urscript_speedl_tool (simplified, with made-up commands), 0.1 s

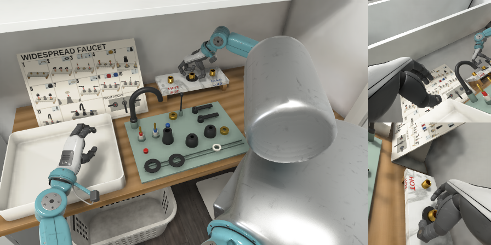R 46 617 947, 1 100 1, -93 1 37, 36, tips 15 11 113, 15 82 114, 6 44 71. L -264 561 508, 15 52 84, 8 84 -53, 40, tips 15 -19 124, 21 -75 125, 4 -74 125. Base. Camera 709, 1 69 73, 100 -2 0

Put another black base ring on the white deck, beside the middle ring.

right: speedl(in_tool([0.216, -0.050, -0.035, -0.01, 0.00, 0.05]), a=5)
right: rq_move(156)
right: set_thumb([0.000, 0.000, 0.000])
right: set_index([0.000, 0.000, 0.000])
right: set_middle([0.000, 0.000, 0.000])
left: speedl(in_tool([0.000, 0.000, 0.000, 0.00, 0.00, 0.00]), a=5)
left: rq_move(148)
left: set_thumb([0.000, 0.000, 0.000])
left: set_index([0.000, 0.000, 0.000])
left: set_middle([0.000, 0.000, 0.000])
set_base([0.000, 0.000, 0.00])
